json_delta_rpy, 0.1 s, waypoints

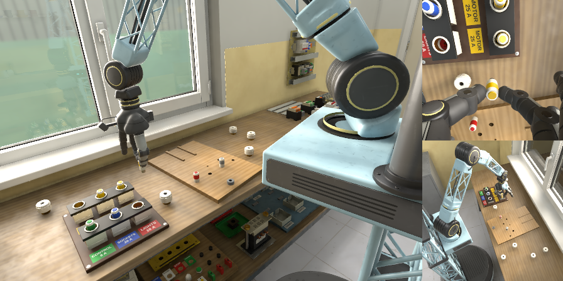R 627 232 151, -1 0 -100, 95 -32 -1, 16, tips 0 -21 175, 30 98 176, 0 18 178, -30 98 175. Camera -50 644 544, 60 -69 -41, -77 -64 -5

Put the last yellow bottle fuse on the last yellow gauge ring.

{"arm": {"position": {"x": 17.2, "y": 53.6, "z": -1.2}, "rotation": {"roll": 0.3, "pitch": -0.2, "yaw": -1.2}, "grip": 0.01, "thumb": {"thumb_x": 0.0, "thumb_y": 7.5, "thumb_z": -2.7}, "index": {"index_x": 0.0, "index_y": -0.1, "index_z": 0.1}, "middle": {"middle_x": 0.0, "middle_y": -11.9, "middle_z": -5.1}, "ring": {"ring_x": 0.0, "ring_y": -0.1, "ring_z": 0.1}}}
